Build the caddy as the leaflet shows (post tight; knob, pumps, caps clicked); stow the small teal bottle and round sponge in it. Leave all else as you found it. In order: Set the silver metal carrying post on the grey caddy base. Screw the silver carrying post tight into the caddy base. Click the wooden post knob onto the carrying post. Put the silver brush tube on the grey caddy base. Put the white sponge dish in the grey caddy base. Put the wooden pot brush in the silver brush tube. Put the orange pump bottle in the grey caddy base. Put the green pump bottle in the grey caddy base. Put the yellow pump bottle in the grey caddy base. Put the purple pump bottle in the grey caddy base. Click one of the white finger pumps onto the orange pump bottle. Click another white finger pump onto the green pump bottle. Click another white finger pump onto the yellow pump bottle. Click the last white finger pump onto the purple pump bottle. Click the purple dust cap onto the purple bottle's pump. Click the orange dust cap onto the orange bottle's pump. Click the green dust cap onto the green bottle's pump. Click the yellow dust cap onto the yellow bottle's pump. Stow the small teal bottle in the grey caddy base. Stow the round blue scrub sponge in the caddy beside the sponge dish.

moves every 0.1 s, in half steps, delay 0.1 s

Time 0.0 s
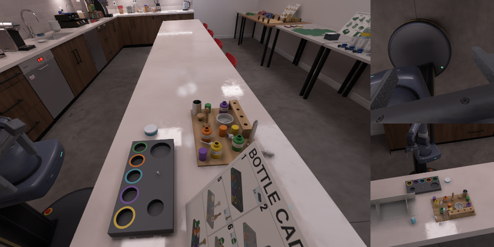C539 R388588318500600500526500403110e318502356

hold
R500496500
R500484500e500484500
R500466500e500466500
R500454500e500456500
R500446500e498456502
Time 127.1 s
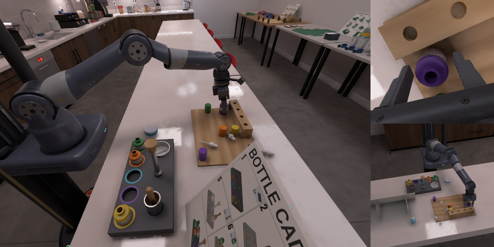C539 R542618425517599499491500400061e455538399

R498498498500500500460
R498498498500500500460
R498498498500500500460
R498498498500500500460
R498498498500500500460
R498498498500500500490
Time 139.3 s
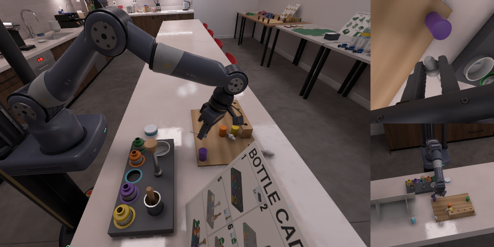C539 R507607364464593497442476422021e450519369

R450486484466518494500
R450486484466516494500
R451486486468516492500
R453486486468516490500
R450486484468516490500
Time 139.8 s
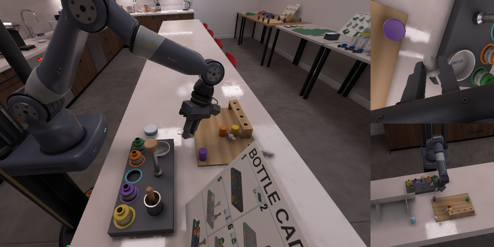C539 R494603360468591474429458443021e441507373

R450486484467514488500
R450486484467514486500
R451484486469514485500
R453484486469514485500
R453484486469514483500
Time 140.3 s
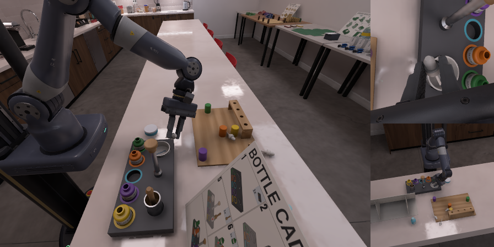C539 R481600356473583451417454468021e432498378

R453484486468514481500
R451484486470512481500
R451484486470510481500
R451484486470510479500
R453484486471510477500
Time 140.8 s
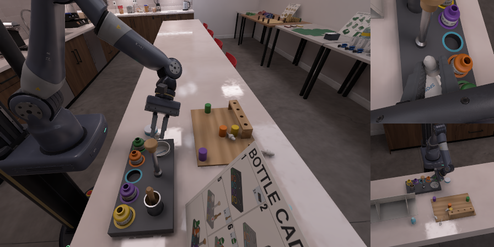C539 R468596352480570431407464491021e424493381

R451484486471510477500
R451484486471508475500
R453484486471506475500
R455488488473506476500
R459504489478504478500
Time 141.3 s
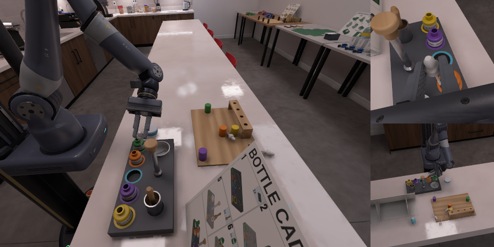C539 R455592349488553416401486505021e419490385

R468518492482504481500
R481514495490502490500
hold
R498500498
hold
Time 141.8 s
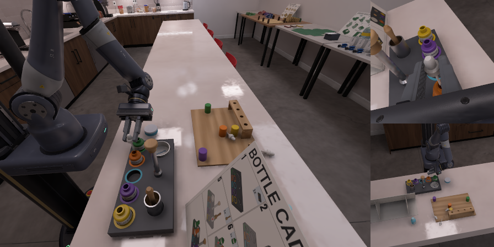C539 R448594348492542410400500509021e421493389

hold
R499504496
R499510494
R499520496
R498530498
R500532498
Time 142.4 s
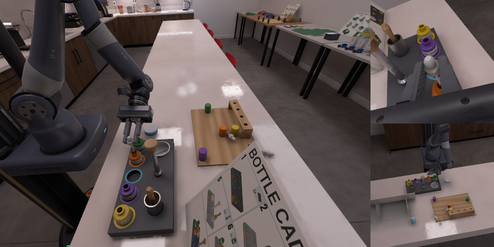C539 R448596347492542410400500509021e423494389

R500530498
R498524498
R498518500
hold
hold
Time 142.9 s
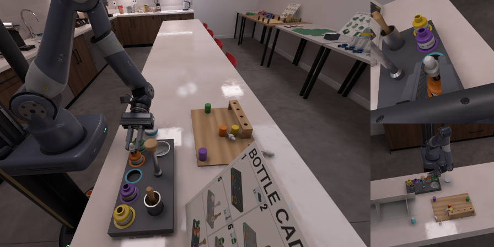C539 R448604347492542410400500509021e429499391

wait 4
R499498496
hold
R498500498
hold
hold
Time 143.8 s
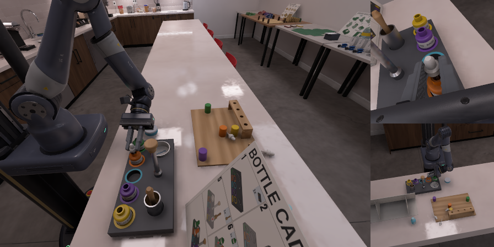C539 R448604347492542410400500509021e429499391

R498504498
R496508501
R496510501
R498512500
R500512498
R500510498
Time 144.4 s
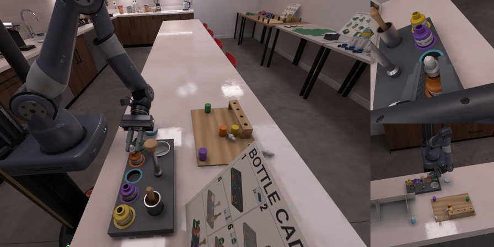C539 R448606347492542410400500509021e431501392

R498512498
R498514498
R500514498
R500516498
R498516498
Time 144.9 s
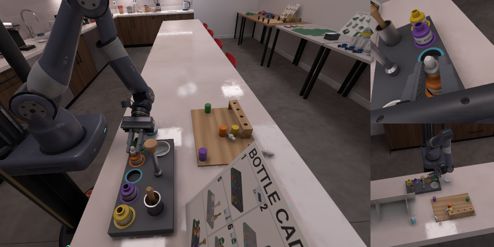C539 R448608347492541409400500509021e433503393

R498514498
R500508498
R500502498
R498494498
R498488498
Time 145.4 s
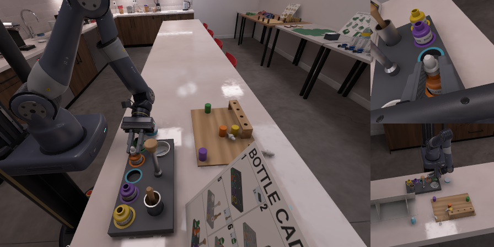C539 R448608347492541409400500509021e433503393

hold
R500496498
hold
hold
R498506498
R498512498
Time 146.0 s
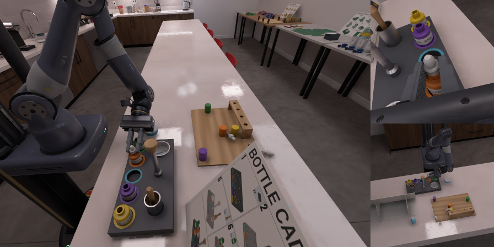C539 R448607347492542410400500509021e431501392

hold
R500502500500500500511
hold
hold
hold
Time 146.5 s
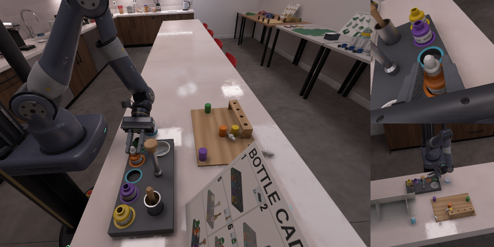C539 R448608347492542410400500509032e432502393

R498496500
R500478510
R504460524
R515450526506500501500
R531452523515498503500
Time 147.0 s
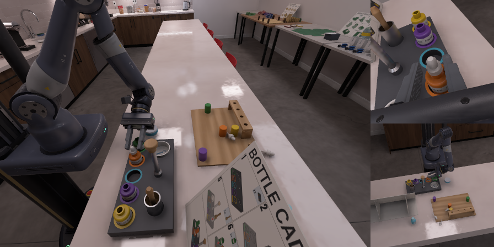C539 R449604350492542410400500509032e429499393

R552476517524498508500
R570500514530496511500
R579512512534494510500
R579512512536492508500
R580512514536492508500
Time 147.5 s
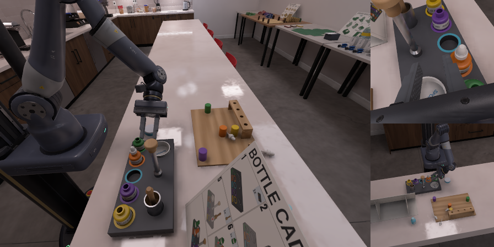C539 R463599355491561421401491505032e423494387

R576514515534492506500
R578514515536490506500
R576512515536490506500
R578510515535490504500
R578510515535488504500
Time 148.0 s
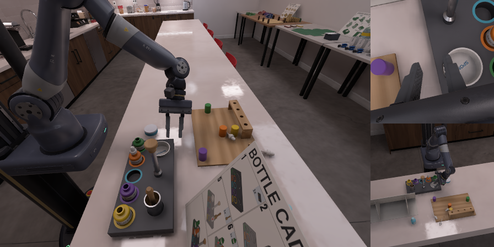C539 R485602359491583445401485492032e429497381

R576510515535488504500
R578510516535488502500
R578510516535488502500
R576508517535488502500
R578508516536488500500
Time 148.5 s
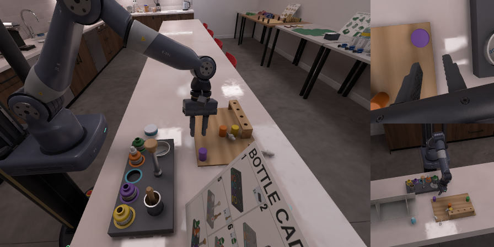C539 R506605364493596473404486477032e439505375

R578508516536488498500
R576506517534488498500
R577506519534488498500
R578508518536488496500
R576510517534488496500
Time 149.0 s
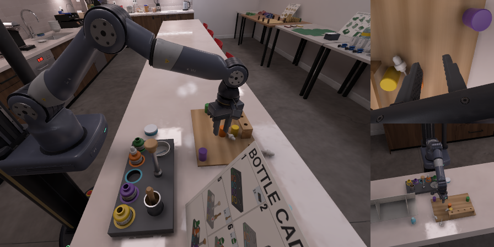C539 R528607369494600505407496463032e452521369

R559522514528492495500
R539532513520494496500
R520524509512498498500
hold
hold
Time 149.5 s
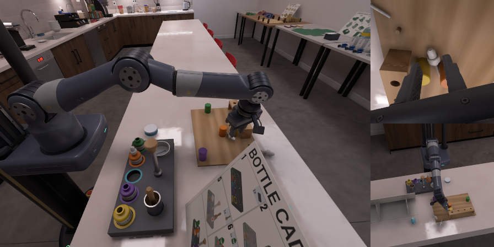C539 R542613373496596527410508456032e461544364

hold
hold
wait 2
R496498501
hold
hold
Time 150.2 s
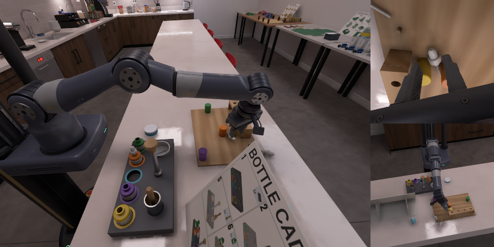C539 R542613373496596527410508457032e461544364

hold
R498518502
R499538504
R499548506502500500500
R499544504
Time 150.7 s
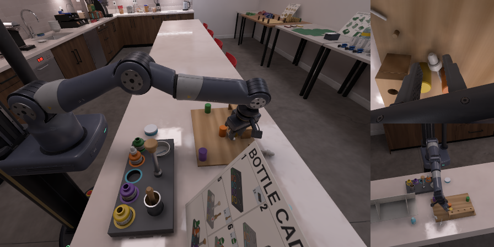C539 R542618374496596527410509457032e462545365

R498528502
R498510500
R496502501
hold
hold
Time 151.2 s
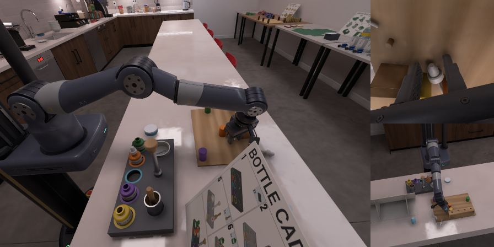C539 R542624374496596528410509457032e463548365

R500498498500500500468
hold
hold
R498498500
hold
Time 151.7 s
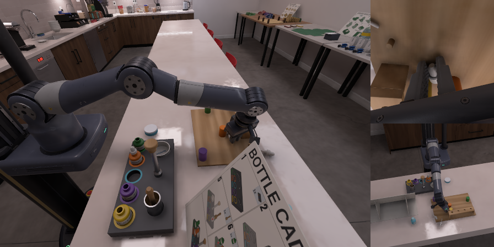C539 R543624374496596528410509457013e463549365

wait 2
R498496498
R498492498
R505494493
R512492486
R510472486
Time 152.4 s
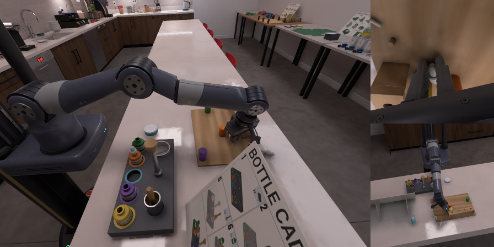C539 R543623374496596528410509457013e463550364

R503446491
R489430496494502503500
R473432497489506508500
R453450496480510514500
R434470494475514517500
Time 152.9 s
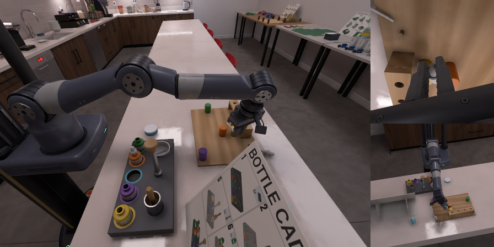C539 R542610371494597524409505458013e462545364

R428482493470516515500
R426484493468516516500
R428484493468516516500
R429484490468518514500
R427484491466518512500
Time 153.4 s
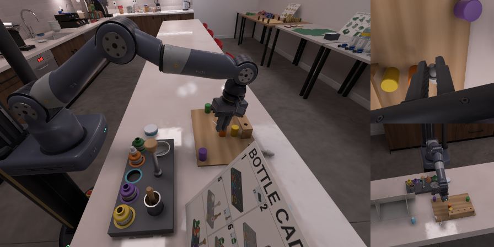C539 R524605370482598500405482474013e454524371

R428484493466516512500
R430482492467516510500
R430482492467516510500
R428482493465516508500
R430482492465514506500
